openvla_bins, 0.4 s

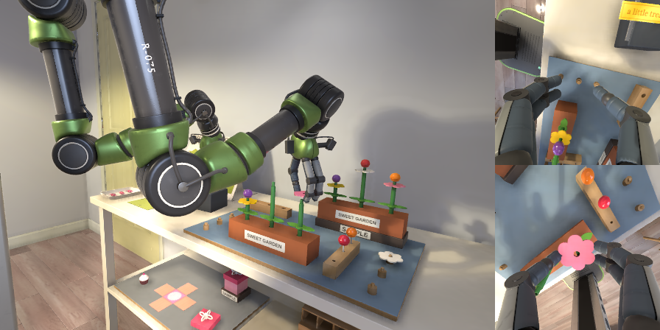R 140 67 693, 5 98 19, 33 16 -93, 46, tips 0 -32 145, 12 32 146, -12 31 147. L -122 41 900, -10 98 20, 51 -12 85, 47, tips 0 33 145, 12 -31 147, -12 -32 147. Camera 1114, 3 -99 -16

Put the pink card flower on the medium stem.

125 133 126 128 128 128 64 128 128 128 128 128 128 128 128 128 128 128 128 128 128 128 96 128 128 128 128 128 128 128 128 128
